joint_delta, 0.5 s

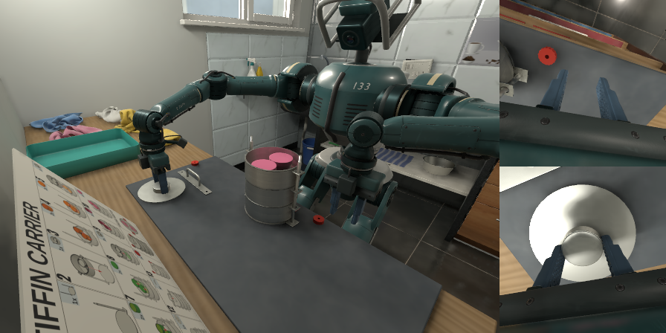R joints 95 31 -110 55 -76 78 -154, 604 -287 29, -1 0 -100, 8 100 0, 53. L joints 103 54 -104 128 -86 83 -102, 350 190 77, 0 0 -100, -9 100 0, 42. Torso joints 345. Base. Camera 815 368 433, -59 -66 -47, -75 66 1

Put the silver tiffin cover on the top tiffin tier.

R589505528512514602503491 B500500500
